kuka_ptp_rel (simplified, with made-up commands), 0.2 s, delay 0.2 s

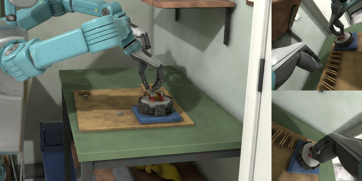R joints 143 51 -117 119 73 -87 101, 555 -278 116, 0 0 -100, 81 -58 0, 8, tips 14 37 123, 23 58 125, 6 62 126. L joints 132 17 -106 83 -74 33 -170, 624 -66 175, 14 -21 -97, -53 81 -26, 1, tips 16 -35 124, 16 -59 125, 7 -43 74. Torso joints 139. Base. Camera -153 -1614 561, 42 86 -29, 90 -44 1

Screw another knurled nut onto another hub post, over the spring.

R: PTP_REL {A1 -2.23, A2 5.17, A3 2.36, A4 -3.88, A5 9.64, A6 10.38, A7 -30.10}
R: GRIP(15.9)
R: SET_thumb({thumb_x 0.2, thumb_y -1.3, thumb_z 0.2})
R: SET_index({index_x 1.0, index_y 0.2, index_z 0.0})
L: PTP_REL {A1 -0.07, A2 0.05, A3 0.01, A4 -0.01, A5 0.02, A6 -0.01, A7 -0.09}
L: GRIP(1.4)
